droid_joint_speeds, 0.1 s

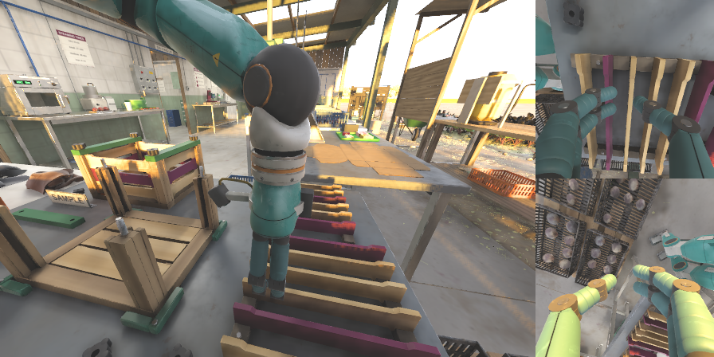R joints 79 104 -64 138 -77 80 81, 300 -321 250, 0 1 -100, -89 46 0, 20, tips 0 -19 145, 12 18 146, -12 18 147. L joints 90 67 -101 133 -104 63 120, 302 189 90, -5 -2 -100, 83 56 -5, 20, tips 0 19 145, 12 -18 146, -12 -18 146. Torso joints 472. Base. Head 46 24. Camera 172 67 317, 63 65 -41, 72 -70 0

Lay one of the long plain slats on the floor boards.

[0.02, 0.01, 0.02, 0.02, 0.02, 0.01, 0.02, 0.84, 0.000, 0.000, 0.000, 0.000, 0.000, 0.000, 0.000, 0.000, 0.000, 0.10, -0.63, 0.18, -0.11, 0.11, 0.07, 0.58, 0.84, 0.000, 0.000, 0.000, 0.000, 0.000, 0.000, 0.000, 0.000, 0.000, -0.004, 0.000, 0.000, 0.00, 0.00, 0.00]
